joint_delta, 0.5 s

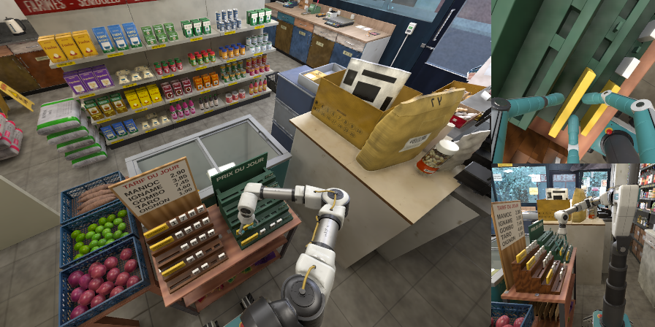R joints 72 66 -92 108 -105 73 44, 438 -277 103, 6 2 -100, -100 -1 -6, 29, tips 0 -21 199, 18 11 200, -18 11 200. Torso joints 463. Base. Camera 45 -50 1185, 56 -33 -76, -51 -86 0

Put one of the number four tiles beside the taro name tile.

R542399512563490575657501t500500500i500501500m500500500 B500500500
